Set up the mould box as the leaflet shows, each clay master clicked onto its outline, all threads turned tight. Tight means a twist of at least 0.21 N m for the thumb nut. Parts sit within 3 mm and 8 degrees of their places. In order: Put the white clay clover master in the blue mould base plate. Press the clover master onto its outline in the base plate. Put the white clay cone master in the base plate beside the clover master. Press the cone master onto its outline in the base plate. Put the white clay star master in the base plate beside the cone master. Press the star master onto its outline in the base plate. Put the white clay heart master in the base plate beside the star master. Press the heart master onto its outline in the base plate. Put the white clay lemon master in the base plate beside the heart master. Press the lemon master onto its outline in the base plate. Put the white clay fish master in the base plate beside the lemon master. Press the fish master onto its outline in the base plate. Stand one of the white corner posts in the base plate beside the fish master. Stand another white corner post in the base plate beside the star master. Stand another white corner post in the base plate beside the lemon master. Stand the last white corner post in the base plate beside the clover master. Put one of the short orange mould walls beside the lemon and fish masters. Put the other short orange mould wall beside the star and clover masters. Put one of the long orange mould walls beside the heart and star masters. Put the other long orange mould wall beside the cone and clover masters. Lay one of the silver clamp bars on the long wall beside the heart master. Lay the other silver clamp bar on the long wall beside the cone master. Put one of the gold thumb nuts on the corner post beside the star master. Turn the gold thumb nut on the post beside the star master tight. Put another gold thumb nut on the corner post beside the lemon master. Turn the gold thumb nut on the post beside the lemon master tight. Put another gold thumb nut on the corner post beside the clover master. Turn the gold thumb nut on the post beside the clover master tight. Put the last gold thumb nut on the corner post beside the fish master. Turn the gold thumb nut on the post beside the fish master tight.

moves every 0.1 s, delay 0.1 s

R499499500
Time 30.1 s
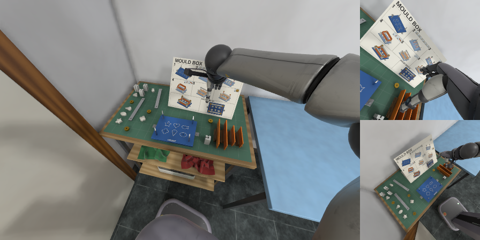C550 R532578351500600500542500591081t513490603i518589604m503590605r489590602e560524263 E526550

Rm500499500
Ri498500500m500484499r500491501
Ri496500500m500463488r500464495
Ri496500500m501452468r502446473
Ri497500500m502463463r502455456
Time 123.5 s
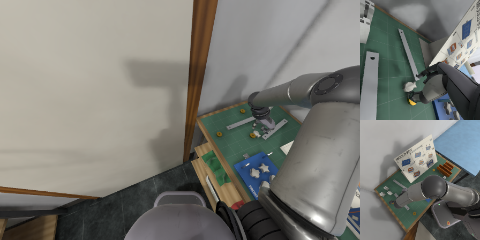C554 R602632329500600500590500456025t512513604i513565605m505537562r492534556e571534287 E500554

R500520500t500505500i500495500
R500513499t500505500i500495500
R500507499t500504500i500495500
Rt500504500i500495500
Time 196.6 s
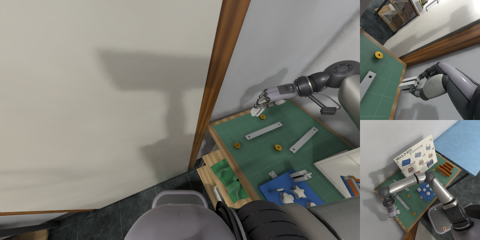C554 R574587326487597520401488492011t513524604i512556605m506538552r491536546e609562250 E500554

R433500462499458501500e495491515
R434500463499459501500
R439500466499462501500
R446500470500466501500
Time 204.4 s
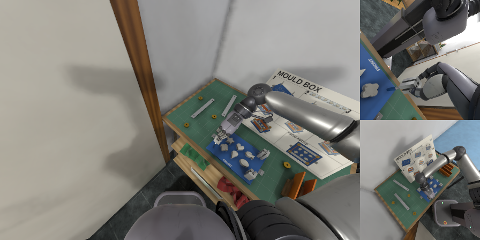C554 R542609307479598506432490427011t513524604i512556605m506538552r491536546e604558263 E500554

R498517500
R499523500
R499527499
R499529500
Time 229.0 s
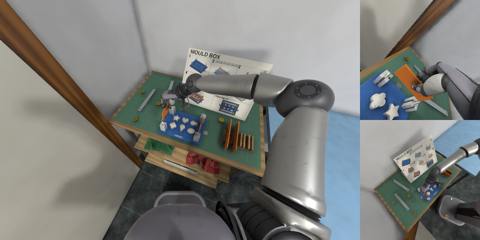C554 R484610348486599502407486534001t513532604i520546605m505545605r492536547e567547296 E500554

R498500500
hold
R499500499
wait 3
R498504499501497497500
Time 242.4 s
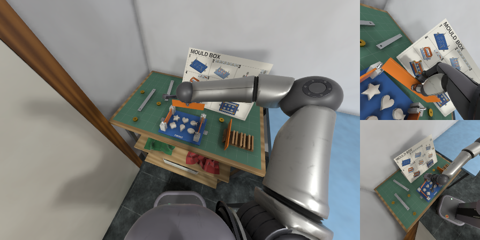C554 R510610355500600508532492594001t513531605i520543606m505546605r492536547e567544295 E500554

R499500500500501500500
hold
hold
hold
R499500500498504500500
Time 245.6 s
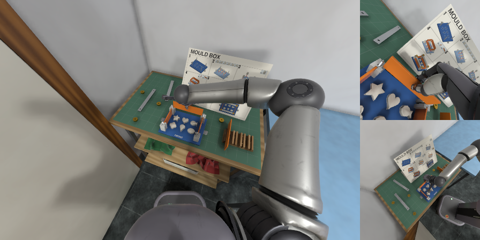C554 R510616355499600504542497591001t513532605i520544606m505546605r492536547e564547298 E500554

R499506499
R500506499
R500505499
hold
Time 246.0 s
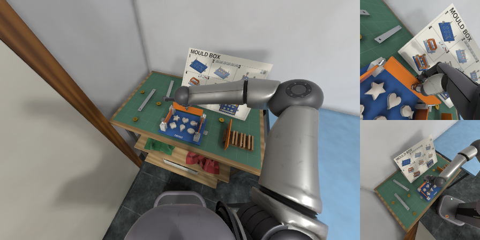C554 R511618355499600504541497591001t513532605i520544606m505546605r492536547e564548298 E500554

R499502499
hold
hold
hold
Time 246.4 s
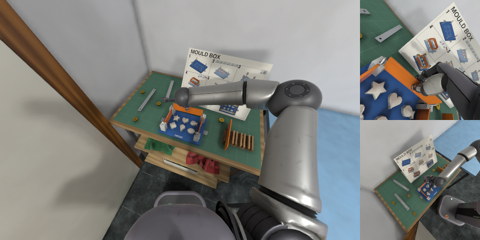C554 R510619355499600504541497591001t513532605i520544606m505546605r492536547e564548298 E500554

hold
hold
R500499499
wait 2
R500493499
R500488499
R500486499
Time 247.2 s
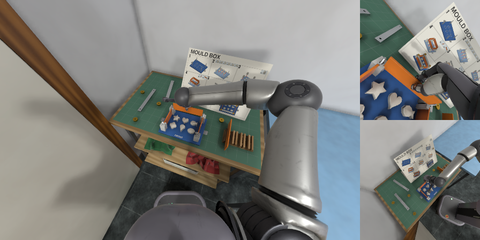C554 R511618354499600504541497591001t513532605i520544606m505546605r492536547e564547298 E500554

R500487499
R499491499
R499494499
R499496499
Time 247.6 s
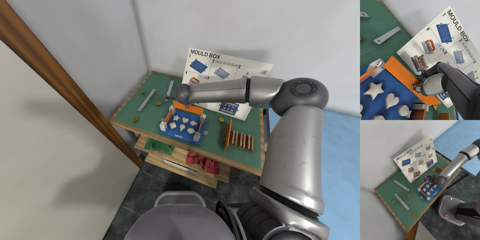C554 R511615354499600504541497591001t513532605i520545606m505546605r492536547e565546297 E500554

hold
hold
R499498500
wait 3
R500502499501499500500
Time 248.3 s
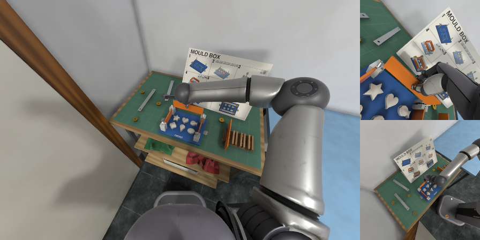C554 R511614355499600504541497591001t513532605i520545606m505546605r492536547e564546297 E500554

R500504499
R500505499501498500500
R499504500
R499503500
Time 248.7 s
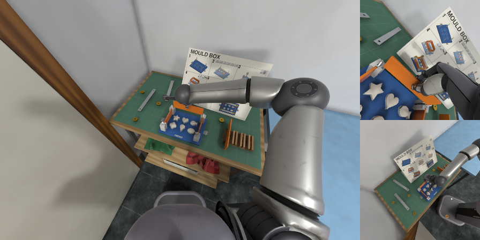C554 R511616355499600504540496592001t513532605i520545606m505546605r492536547e565546297 E500554

Rt501510496i500497498
hold
hold
hold
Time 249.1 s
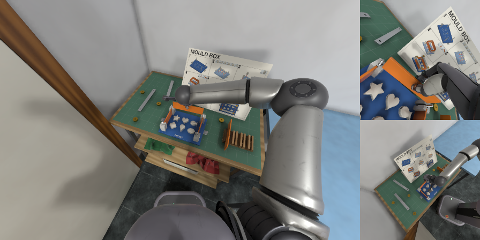C554 R511616355499600505539496592001t513531605i520544606m505546605r492536547e565546297 E500554

R499500498501501501500
R499500497502501501500t503511497i499499499
R499501497502501501500e503504500
R499501498
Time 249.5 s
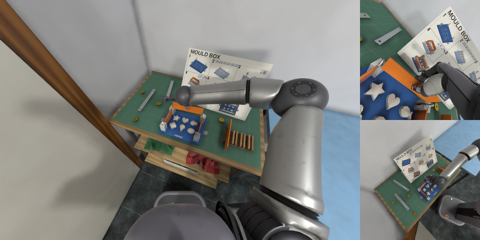C554 R511617354498600506540495591001t513531605i520543606m505546605r492536547e565547297 E500554

R499503499
R499505499
R499506499
R499506499
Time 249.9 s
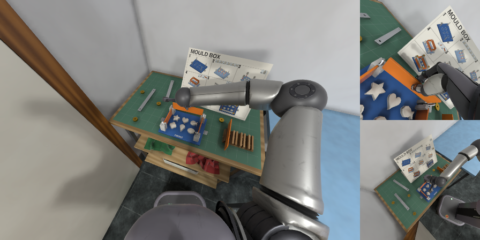C554 R510617354498600507540495591001t513531605i520544606m505546605r492536547e565548297 E500554

hold
hold
hold
R500502500
R500499500
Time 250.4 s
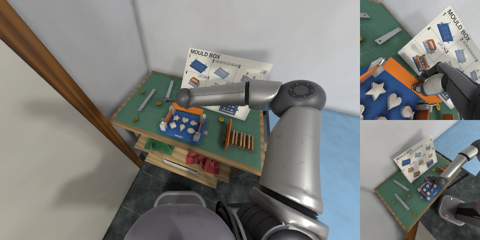C554 R510618355498600507540495591001t513531605i520544606m505546605r492536547e565548298 E500554

R499497500
R499497500
R499496499
hold
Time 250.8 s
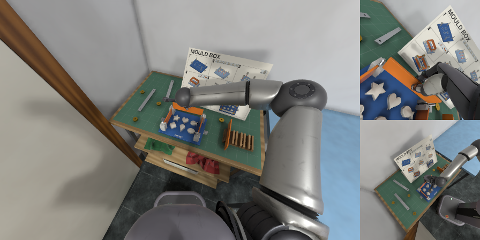C554 R510617354498600506540495591001t513531605i520544606m505546605r492536547e565547297 E500554

hold
hold
hold
R500499500498502501500
R500499501497503501500
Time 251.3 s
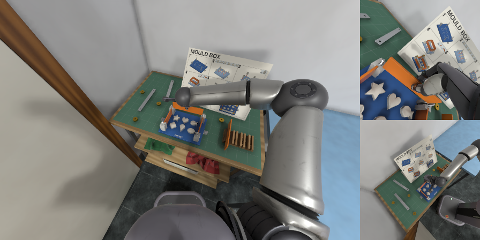C554 R510617354498600506540495591001t513531605i520544606m505546605r492536547e565547297 E500554

R500499502496503501500
R499499502497503501500
hold
hold
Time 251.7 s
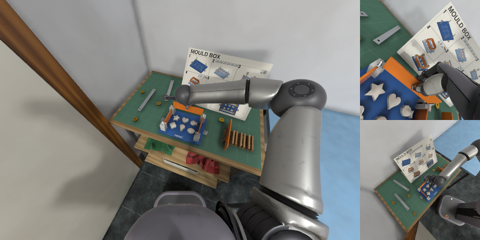C554 R511617355497600503544499590001t513532605i520544606m505546605r492536547e565547298 E500554

hold
R500499499499500500500
hold
hold
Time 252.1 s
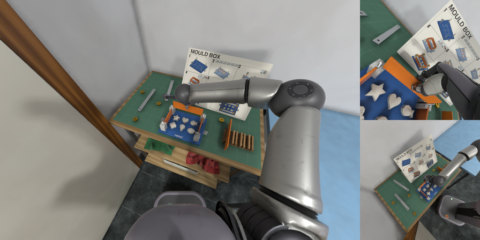C554 R511617355497600502544500590001t513532605i520544606m505546606r492536547e565547298 E500554

hold
hold
R499499499501500500500
R499499499502499500500
hold
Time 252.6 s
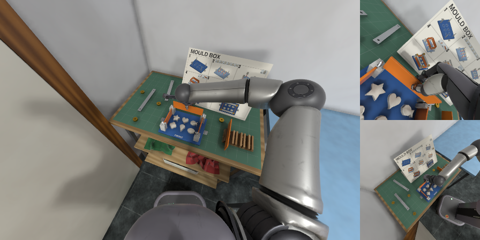C554 R511617355496600502544500590001t513532605i520544606m505546606r492536547e565547298 E500554

R499500499
R499502499
R499504499
R499506499
